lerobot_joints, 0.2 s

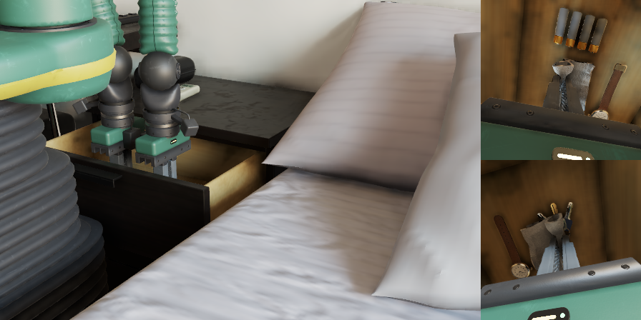R joints -10 70 -2 117 -13 -7 -65, 361 -155 29, 0 0 -100, -100 5 0, 9. L joints -27 74 13 99 -60 15 -3, 364 -44 29, 0 0 -100, 100 -4 0, 7. Torso joints 493. Base. Camera -573 -856 570, 81 46 -37, 49 -87 -1
{"right_j1.pos": -10.0, "right_j2.pos": 70.3, "right_j3.pos": -1.7, "right_j4.pos": 116.6, "right_j5.pos": -13.4, "right_j6.pos": -7.1, "right_j7.pos": -64.6, "right_grip.pos": 8, "left_j1.pos": -26.5, "left_j2.pos": 73.7, "left_j3.pos": 13.5, "left_j4.pos": 99.1, "left_j5.pos": -59.6, "left_j6.pos": 15.0, "left_j7.pos": -3.2, "left_grip.pos": 7, "t1.pos": 493.5, "forward.pos": 0.0, "left.pos": 0.0, "turn_left.pos": 0.0}

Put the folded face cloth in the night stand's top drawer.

{"right_j1.pos": -9.8, "right_j2.pos": 70.0, "right_j3.pos": -1.6, "right_j4.pos": 116.7, "right_j5.pos": -13.5, "right_j6.pos": -6.9, "right_j7.pos": -64.7, "right_grip.pos": 33, "left_j1.pos": -26.4, "left_j2.pos": 73.5, "left_j3.pos": 13.6, "left_j4.pos": 99.3, "left_j5.pos": -59.5, "left_j6.pos": 15.1, "left_j7.pos": -3.3, "left_grip.pos": 33, "t1.pos": 493.4, "forward.pos": -0.2, "left.pos": 0.0, "turn_left.pos": 0.0}
